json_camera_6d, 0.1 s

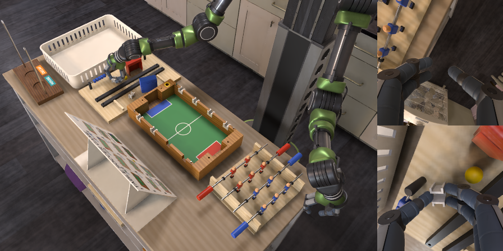R -377 -242 1655, -24 57 78, 95 29 9, 17, tips 0 -19 145, 12 15 147, -12 15 147. L 431 287 1097, -7 56 83, 92 36 -16, 23, tips 0 21 145, 12 -20 147, -12 -20 147. Base. Camera 2056, 1 -62 -78
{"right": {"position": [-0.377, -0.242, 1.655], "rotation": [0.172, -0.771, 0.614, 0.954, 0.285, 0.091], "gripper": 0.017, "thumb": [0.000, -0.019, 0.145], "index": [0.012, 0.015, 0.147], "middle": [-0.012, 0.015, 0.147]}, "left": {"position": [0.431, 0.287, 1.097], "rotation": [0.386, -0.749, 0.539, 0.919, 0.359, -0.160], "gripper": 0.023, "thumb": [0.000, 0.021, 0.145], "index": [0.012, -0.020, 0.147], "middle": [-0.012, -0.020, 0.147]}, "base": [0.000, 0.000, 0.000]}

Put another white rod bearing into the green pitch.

{"right": {"position": [-0.377, -0.242, 1.655], "rotation": [0.172, -0.771, 0.614, 0.954, 0.285, 0.091], "gripper": 0.000, "thumb": [0.000, -0.001, 0.138], "index": [0.012, 0.004, 0.143], "middle": [-0.012, 0.002, 0.142]}, "left": {"position": [0.431, 0.287, 1.097], "rotation": [0.386, -0.749, 0.538, 0.919, 0.360, -0.159], "gripper": 0.024, "thumb": [0.000, 0.021, 0.146], "index": [0.012, -0.020, 0.147], "middle": [-0.012, -0.020, 0.147]}, "base": [0.000, 0.000, 0.000]}
